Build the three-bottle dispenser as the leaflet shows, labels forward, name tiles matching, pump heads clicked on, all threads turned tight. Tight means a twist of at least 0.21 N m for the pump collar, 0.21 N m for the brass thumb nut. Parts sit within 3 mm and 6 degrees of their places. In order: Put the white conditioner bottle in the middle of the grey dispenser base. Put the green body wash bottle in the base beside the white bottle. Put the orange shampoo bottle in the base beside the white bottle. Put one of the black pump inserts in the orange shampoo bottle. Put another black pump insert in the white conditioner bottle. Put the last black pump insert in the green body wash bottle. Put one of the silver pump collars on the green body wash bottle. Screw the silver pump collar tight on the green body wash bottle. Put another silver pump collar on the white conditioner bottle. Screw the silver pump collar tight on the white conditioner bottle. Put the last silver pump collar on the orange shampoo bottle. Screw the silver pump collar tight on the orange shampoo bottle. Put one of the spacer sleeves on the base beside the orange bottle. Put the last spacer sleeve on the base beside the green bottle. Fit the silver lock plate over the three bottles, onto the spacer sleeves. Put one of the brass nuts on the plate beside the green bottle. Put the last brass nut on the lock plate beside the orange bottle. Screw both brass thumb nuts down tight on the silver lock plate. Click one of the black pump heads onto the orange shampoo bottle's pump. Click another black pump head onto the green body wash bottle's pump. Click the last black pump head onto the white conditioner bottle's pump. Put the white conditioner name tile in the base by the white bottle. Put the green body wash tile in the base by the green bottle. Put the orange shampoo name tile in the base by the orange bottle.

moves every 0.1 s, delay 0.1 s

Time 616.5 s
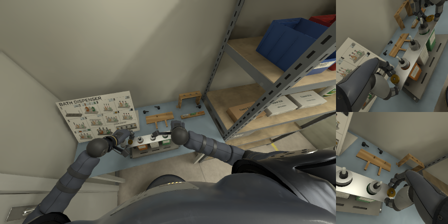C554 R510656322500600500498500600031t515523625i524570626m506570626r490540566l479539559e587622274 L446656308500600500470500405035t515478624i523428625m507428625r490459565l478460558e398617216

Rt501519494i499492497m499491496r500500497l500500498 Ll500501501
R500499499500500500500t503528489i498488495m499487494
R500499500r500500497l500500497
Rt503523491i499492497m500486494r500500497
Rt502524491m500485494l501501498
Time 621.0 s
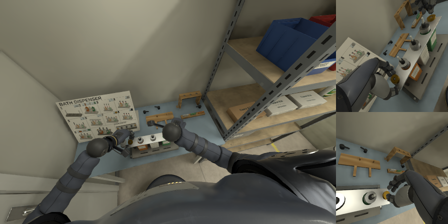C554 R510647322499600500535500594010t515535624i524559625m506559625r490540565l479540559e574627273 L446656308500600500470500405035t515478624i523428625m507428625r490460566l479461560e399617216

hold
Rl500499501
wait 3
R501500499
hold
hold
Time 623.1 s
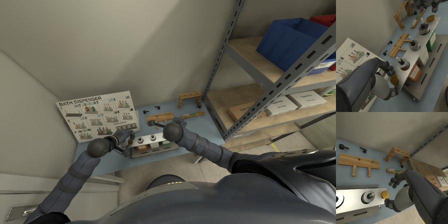C554 R511647321500600500535501594038t515520624i524573625m506573625r490540566l478539560e574627273 L447656308500600500470500405038t515479624i524427626m507426625r490460566l479461560e399617216

R502504498 L503500499
R500507499
R500508500
R500508500
R500508500
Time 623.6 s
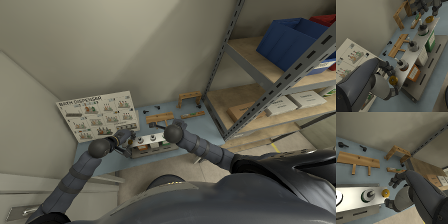C554 R512650321500600500535500594038t515520624i524573625m506573625r490540566l478539560e575627271 L447656307500600500470500405038t515479624i524427626m507426625r490460566l479461560e400618216

R500509500
R500509500
R500508500
R500508500
R500507500
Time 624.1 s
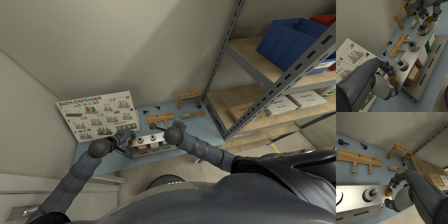C554 R512654321500600500535501594038t515520624i524573625m506573625r490540566l478539560e576627269 L447656307500600500470500405038t515479624i524427626m507426625r490460566l479461560e400618216

R500504500
hold
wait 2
Rt501508499i500496499m500496499r500500499l501501499
Rt500503500i500498500m500498500r500500501l501500500
Rt501511498i500495499m500495499r500500499l500500499
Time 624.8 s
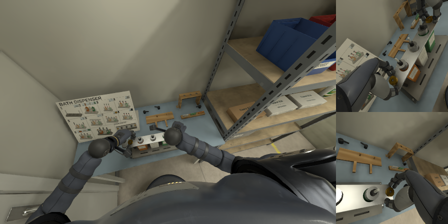C554 R512656321500600500535501594033t515523624i524571625m506571625r490540566l479539560e576627269 L447656307500600500470500405038t515479624i524427626m507426625r490460566l479461560e400618216

R500500500500498500500t500498501i500500501m500500501r500500501l500500501
R500500500500489500500l500501500e514494506
R500500500501478500500t499495501l501500500
R500500500501473500500
R501500500500475500500t500505500i500495500m500495500
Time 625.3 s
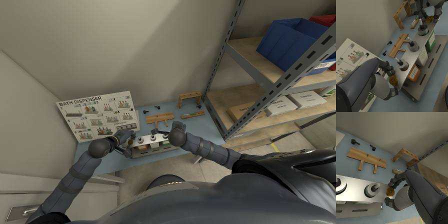C554 R512656321500600500513500599032t515523625i524571626m506571626r490540566l479539560e583625271 L448656307500600500470500405038t515479624i524427626m507426625r490460566l479461560e400618216

R500500499500485500500t500509500i500491500m500491500
Rt501509499i500495499m500496499r500500499l500500499
Rt501518495i499491497m500492497r500500497l500500498
Rt503527490i498486495m499488494l500500497
Rt503527489i498485495m499486494r500500497
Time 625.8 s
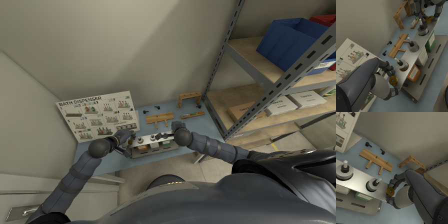C554 R512656321500600500495500600020t515531624i524566625m506565625r490540565l479539558e590621273 L447656307500600500470500405038t515479624i524427626m507426625r490460566l479461560e400618215

R500499500t504528489i498483495m499485494r500500497l501500497
Rr500500497
R500499500500499500500i497484495r500500497l501501498
R500499500t504528488r500500497l500500498
hold
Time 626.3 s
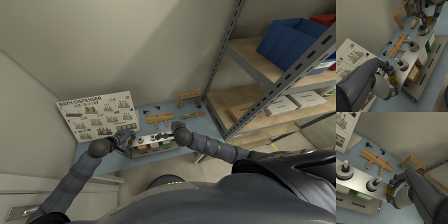C554 R512656321500600500494500600017t515531624i525564625m505564625r490540560l480540555e590621273 L447656307500600500470500405038t515479624i524427626m507426625r490460566l479461560e400618215

R500499500500501500500r500501497l500500498
R500499500500505500500
R500499500500509500500
R500499500500511500500r499501499l500501499e489505499
R500499501500511500500
R501499501500508500500
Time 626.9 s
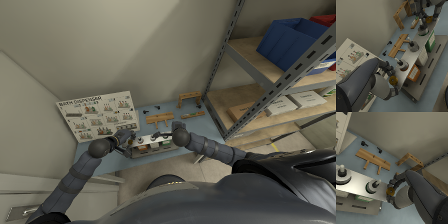C554 R512656321500600500505500600017t513532624i525564625m505564625r490541557l479540552e587623272 L448656307500600500470500405038t515479624i524427626m507426625r490460566l479461560e400618216

R501499500500505500500t508528489r500501499l500501499
R501500500500504500500
R501500500500504500500
R501500500500499500500
Rt509528488r500501499
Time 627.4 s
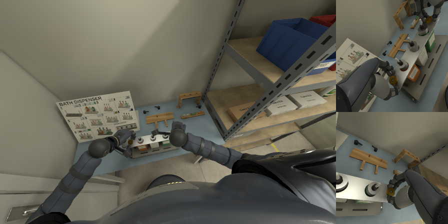C554 R511656321500600500515500599017t511531624i525563625m505564625r490542556l478541551e584624271 L448656307500600500470500405038t515479624i524427626m507426625r490460566l479461560e400618216

hold
hold
Rt510529488
L500500500500494500500t500497500i500502500m500501500
L500501500500484500500t501487498i500507499m500506499r500499498l500500498
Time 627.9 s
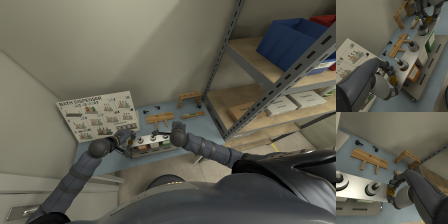C554 R511656321500600500513500599017t512531624i525563625m505564625r490543556l478541551e585624271 L447656307500600500471500404038t515479624i524427626m507426625r490460566l479461560e400618216

L500501500500478500500t500496500i500503500m500502500r500500499l501500500
Rt510529488i496484494 L500500500500475501500t501486497i499508498m499508498r500500498l500499498
L500499500500475501500t499506501i500498500m500499500r500500501l500500501
L501500500500475501500l500500501
L500500501500480501500t500500501i500500501m500500501
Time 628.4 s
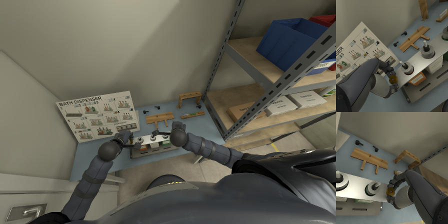C554 R511656321500600500513500599017t513531624i524564625m505564625r490543556l478541551e585624271 L447656307501600500514500401025t515472623i523432625m506431624r490460565l479461559e415625212

Lt502483496i499508498m500508498r500500498l500500498
Rt511529488 L500500500500498500500t503470490i499515496m499514495r500500497l501500497
Lt500503501i501501501m500500501r500500501l500500501
Lt501492498i500504500m500503500r500500501l500500501
R500500500 Lt502480493i498510497m500509497r500499498l500499499
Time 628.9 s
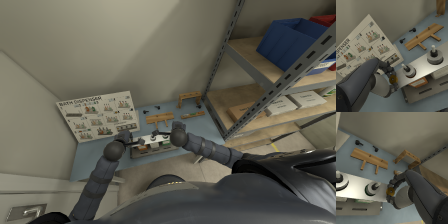C554 R512656321500600500513500599017t514531624i524564625m505564625r490543556l478541551e585624271 L447656307500600500527500404022t515470624i524434625m506433625r490460565l479461558e423628211

Lt503469487i498515495m500514494r500500497
Li498514495r500500497
Lt504469487i498515495m500514494r500500497l501499498
Ll501499498
Lr500500497l500500498
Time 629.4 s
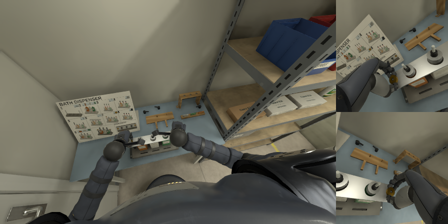C554 R511656321500600500513500599017t514531624i524564625m505564625r490543556l478541551e584624271 L447656307500600500527500404018t515468623i525436625m506435624r490459561l479460556e423628211

Lr500500497l500500498
hold
R500500500500501500500t511531486i496482493m500485493 L501500501500503500500r499499497l500499498
R500500500500503500500 L501500501500507500500
R500500500500505500500 L500500501500510500500
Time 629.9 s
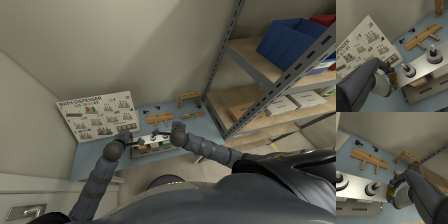C554 R511656321500600501513500599017t514531624i524564625m505564625r490543556l478541551e584624271 L447656307500600500524500403018t516468624i525436625m506435624r490459557l478459553e422628211

R500500500500506500500 L500500501500511500500m499514495r500499499l500499498
R500500500500506500500 L501499501500511500500
R500500500500506500500 L501500501500512500500
R500500500500506500500 L501500501500512500500
R500500500499506500500 L501500500500511499500t499470487i497515495m501512495r500499500
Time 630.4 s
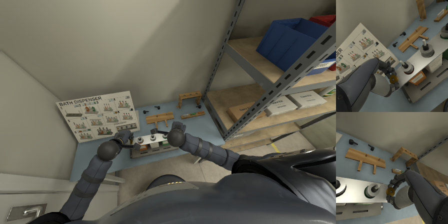C554 R511656321500600501523499597018t514531624i523565625m505564625r490543556l478541551e581625270 L447656307500600500504500400017t519468624i524436625m505436624r490458556l478458551e414625212

R499500500499505500500 L501500500500511499500
R499500500500505500500 L501500500500512500500
R499500500500505500500 L501500500500509500500t497470487
L500500500
Lt496470487i498514495
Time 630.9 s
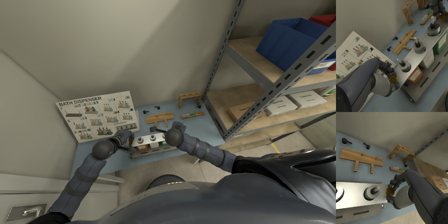C554 R511656321500600500531500595017t514531624i523565625m505563624r490543556l478541551e578627269 L447656307500600500486500401017t520468624i524436625m506436625r490457556l478458550e406622213

L500500500500501500500
hold
Rt512532485m500487494 Lt495471487
hold
hold
L499500500t494471487m500513494
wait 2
Rt506517494i499490497m500493497 L498501500500506500500t493471487
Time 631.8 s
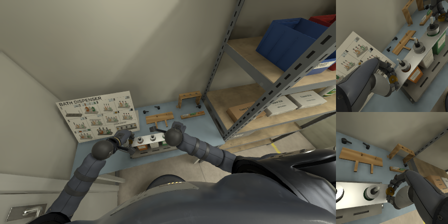C554 R511656321500600500531500595017t514531624i523565625m505563624r490543556l478541551e577627269 L447656307500600500486500401017t519468624i523436625m506436625r490457556l478458550e405621213

Rt499500500i500499500m500499500 L498501500500511500500
Rt500499500i500501500m500501500 L498500500500512500500
Rt501498500i499503500m500503500 L498500500500513500500
Rt502497500i499504500m500504500 L498500500500513500500t492471486
Rt502493500i500506500m500506500r500499502l500499501 L498500500500512500500
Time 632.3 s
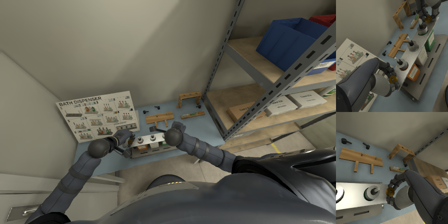C554 R511656321500600500531500595023t513528624i523567626m505566625r490543556l478541551e577627269 L447656307500600500467500406017t519467624i523436625m506436624r490457556l478458550e399618215

Ri501504500m501506500r500498506l500498505 L498500501500508500500t491471486i498514495
Rt501496500i501501500m501503500r500499504
Rr500497504 Lt490472487
Rr500499505
R500499500500498500500l501500502 Lt496479492i499510497m500510496
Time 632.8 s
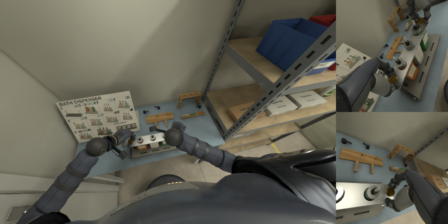C554 R511656321500600500532500595033t515522624i523571626m506571625r490540561l478539555e577627269 L447656307500600500459500409017t519467623i523436625m506435624r490457556l478458550e396615217

R501499500500487500500 Lt497492498i500504499m500504499
R502500501500475500500r500500502e532486510 Lt500501500i500499500m500499500
R502500501500470500500r500500501l500500502 Lt499502500i500498500m500498500
R502500501500469500500 Lt499503500i500497500m500496500
R500500501500469500500l500500502 Lt498504500i500496500m500496500
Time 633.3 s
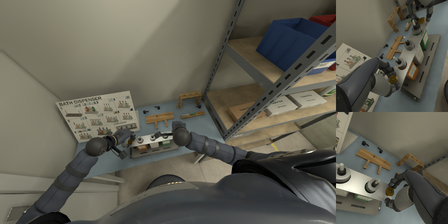C554 R512656321500600500495500600033t515522624i523570626m506571625r490540566l479539558e588622272 L447656307500600500459500409021t521470624i524434625m505434625r490457556l478458550e395615217

R500499501500469500500e532474516 Lt496507500i500495500m500495500r500502503l500502503
R500499500500469501500 Lt496507500i500498500m501498500r500502506
R500500501500472501500t500503501i500495500m500497501 Lt497504500i500499500r500501505l501502506
R501500501500483501500t500511501i500489500m500489501 Lr500501503l501501503
Rt500511500i500492500m500489500 Lr500500502l501502503
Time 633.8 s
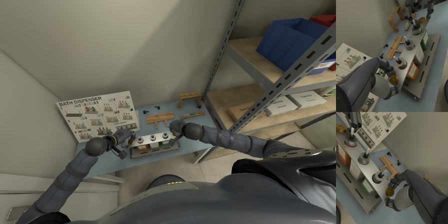C554 R512656321500600501444500583030t515524624i523568626m506570625r490540566l479539559e604609280 L447656307500600500458500409033t516477624i524430625m506429625r490459561l478460555e395615217

Rt500506500i500499500m500494500 Lt499500501r500500502l501501503
R500500499500500500500t501506498i499493498m500497498 Lr500500502
Rt502519493i499487496m500492496r500501498l500500498 L500500499r500500502
Rt503525491i498484495m500489495r500500497 Lr500500502l500500501
Rt503526490i498483494m499489495l501500497 Ll500500501
R499499499t503528489i497482494m499488495r500500497
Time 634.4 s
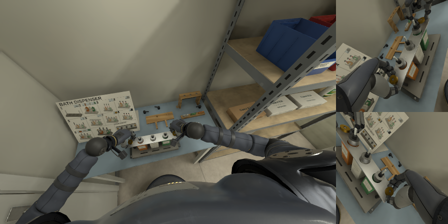C554 R512656321500600500442500582017t515530624i524565626m506561625r490540564l478539558e605608281 L447656307500600500458500409033t515477625i524430625m506429625r490459565l479461559e395615217

Rt504531487i497480493m499487494r500500497l501501498 Lt500500499r500501501
Rt504532486i496479493l501500498
Rr500500497l500500498
Rl500500498
Rt504528489i498481493m500489495r500501497l500500498 L500500500500498500500
